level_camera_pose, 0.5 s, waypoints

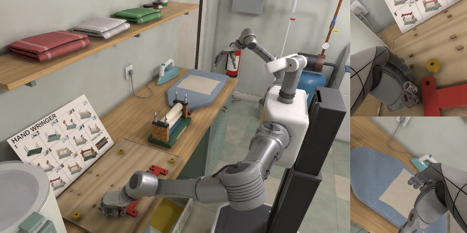R 352 641 1625, 0 100 0, -93 0 35, 104, tips 9 -10 133, 25 112 135, 7 113 135, -11 113 131. L -205 858 637, -5 100 1, 99 5 -13, 31, tips 15 -27 134, 26 -74 136, 7 -74 135, -11 -44 71. Base. Camera 1747, 1 54 84, 100 -3 0
R588660656500600500407500535104t500500500i500500500m500500500r500500500 L449714409495600501599505487031t500500500i500500500m500500500r500500500 B500500500

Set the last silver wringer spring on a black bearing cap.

L449714409495600501599505487018t501493500i500507500m500505500r500500499
